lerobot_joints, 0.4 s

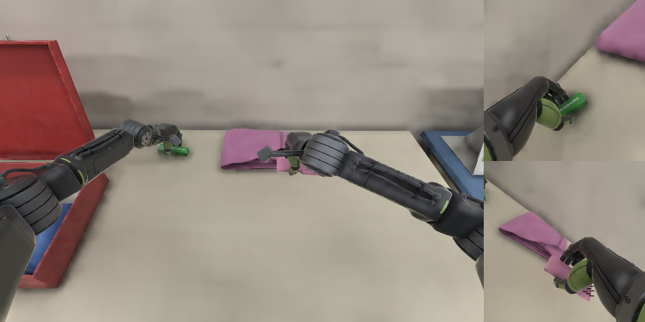R joints 54 39 -65 115 22 -82 66, 525 -131 140, 18 0 -98, 98 -1 18, 34, tips 15 18 124, 21 68 126, 4 68 125, -12 72 121, -28 65 109. L joints 64 30 -77 50 64 -30 12, 695 238 23, 14 -3 -99, -96 23 -14, 28, tips 16 -24 124, 21 -67 125, 4 -66 125, -12 -66 122, -28 -63 109. Torso joints 427. Base. Head 0 48. Camera 103 0 615, 67 0 -74, 0 -100 0
{"right_j1.pos": 54.5, "right_j2.pos": 38.7, "right_j3.pos": -64.6, "right_j4.pos": 114.6, "right_j5.pos": 22.4, "right_j6.pos": -82.4, "right_j7.pos": 65.8, "right_grip.pos": 36, "right_thumb_x.pos": 15.3, "right_thumb_y.pos": 18.1, "right_thumb_z.pos": 124.3, "right_index_x.pos": 20.8, "right_index_y.pos": 67.6, "right_index_z.pos": 125.5, "right_middle_x.pos": 3.9, "right_middle_y.pos": 67.5, "right_middle_z.pos": 125.3, "right_ring_x.pos": -12.3, "right_ring_y.pos": 72.2, "right_ring_z.pos": 121.4, "right_little_x.pos": -27.7, "right_little_y.pos": 65.0, "right_little_z.pos": 109.2, "left_j1.pos": 63.5, "left_j2.pos": 30.0, "left_j3.pos": -76.5, "left_j4.pos": 50.1, "left_j5.pos": 63.6, "left_j6.pos": -30.4, "left_j7.pos": 11.7, "left_grip.pos": 29, "left_thumb_x.pos": 15.9, "left_thumb_y.pos": -24.2, "left_thumb_z.pos": 124.1, "left_index_x.pos": 21.3, "left_index_y.pos": -67.1, "left_index_z.pos": 125.1, "left_middle_x.pos": 3.8, "left_middle_y.pos": -66.4, "left_middle_z.pos": 125.2, "left_ring_x.pos": -12.2, "left_ring_y.pos": -65.8, "left_ring_z.pos": 121.8, "left_little_x.pos": -28.0, "left_little_y.pos": -63.2, "left_little_z.pos": 108.9, "t1.pos": 427.3, "forward.pos": 0.0, "left.pos": 0.0, "turn_left.pos": 0.0, "pan.pos": 0.1, "tilt.pos": 47.9}

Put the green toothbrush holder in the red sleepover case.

{"right_j1.pos": 54.5, "right_j2.pos": 38.7, "right_j3.pos": -64.6, "right_j4.pos": 114.7, "right_j5.pos": 22.4, "right_j6.pos": -82.5, "right_j7.pos": 65.9, "right_grip.pos": 21, "right_thumb_x.pos": 15.4, "right_thumb_y.pos": 42.1, "right_thumb_z.pos": 118.3, "right_index_x.pos": 20.2, "right_index_y.pos": 53.3, "right_index_z.pos": 121.6, "right_middle_x.pos": 4.0, "right_middle_y.pos": 59.6, "right_middle_z.pos": 123.1, "right_ring_x.pos": -12.3, "right_ring_y.pos": 69.6, "right_ring_z.pos": 120.8, "right_little_x.pos": -27.4, "right_little_y.pos": 64.1, "right_little_z.pos": 109.1, "left_j1.pos": 66.7, "left_j2.pos": 35.8, "left_j3.pos": -78.0, "left_j4.pos": 62.4, "left_j5.pos": 58.4, "left_j6.pos": -35.6, "left_j7.pos": 22.1, "left_grip.pos": 13, "left_thumb_x.pos": 14.2, "left_thumb_y.pos": -38.3, "left_thumb_z.pos": 121.0, "left_index_x.pos": 21.1, "left_index_y.pos": -59.1, "left_index_z.pos": 123.2, "left_middle_x.pos": 4.0, "left_middle_y.pos": -62.4, "left_middle_z.pos": 124.0, "left_ring_x.pos": -12.6, "left_ring_y.pos": -63.4, "left_ring_z.pos": 120.8, "left_little_x.pos": -28.0, "left_little_y.pos": -63.1, "left_little_z.pos": 108.9, "t1.pos": 427.2, "forward.pos": 0.0, "left.pos": 0.1, "turn_left.pos": 0.0, "pan.pos": 0.1, "tilt.pos": 47.9}
